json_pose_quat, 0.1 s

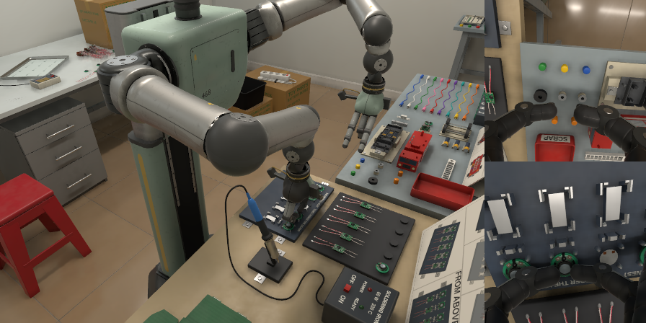R 395 -17 12, 1 8 -100, 4 100 8, 9, tips 0 -14 128, 23 91 139, 0 12 131, -23 93 137. L 463 286 136, 1 0 -100, 2 100 0, 15, tips 0 17 129, 23 -103 129, 0 -16 130, -23 -102 129. Base. Camera 698 -694 711, -48 67 -57, 83 56 -4
{"right": {"position": [0.395, -0.017, 0.012], "rotation": [0.003, 0.022, 0.999, 0.042], "gripper": 0.009, "thumb": [0.000, -0.014, 0.128], "index": [0.023, 0.091, 0.139], "middle": [0.000, 0.012, 0.131], "ring": [-0.023, 0.093, 0.137]}, "left": {"position": [0.463, 0.286, 0.136], "rotation": [0.004, 0.008, 1.000, 0.001], "gripper": 0.015, "thumb": [0.000, 0.017, 0.129], "index": [0.023, -0.103, 0.129], "middle": [0.000, -0.016, 0.130], "ring": [-0.023, -0.102, 0.129]}, "base": [0.000, 0.000, 0.000]}

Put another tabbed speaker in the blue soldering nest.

{"right": {"position": [0.395, -0.017, 0.011], "rotation": [0.003, 0.021, 0.999, 0.042], "gripper": 0.005, "thumb": [0.000, -0.012, 0.128], "index": [0.023, 0.093, 0.137], "middle": [0.000, 0.011, 0.130], "ring": [-0.023, 0.096, 0.135]}, "left": {"gripper": 0.016, "thumb": [0.000, 0.018, 0.128], "ring": [-0.023, -0.102, 0.130]}}
